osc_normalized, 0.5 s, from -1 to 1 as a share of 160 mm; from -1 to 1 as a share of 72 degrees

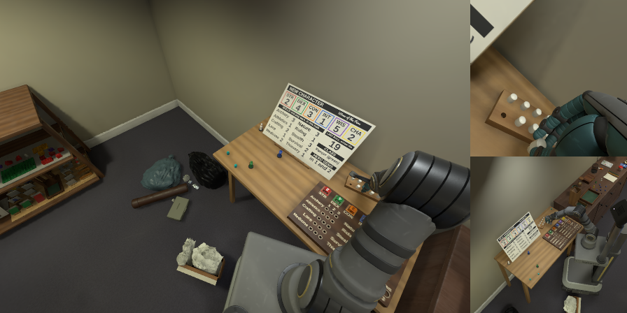R 481 -213 841, 1 -1 -100, 82 -58 1, 6, tips 13 28 104, 20 47 106, 5 47 105. Base. Camera 11 182 1483, 58 19 -80, 31 -95 0

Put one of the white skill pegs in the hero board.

[-0.809, -0.198, -0.012, -0.004, -0.012, 0.138, 1.00, 0.000, 0.000, 0.000, 0.000, 0.000, 0.000, 0.007, 0.005, 0.008, 0.000, 0.000, 0.000]
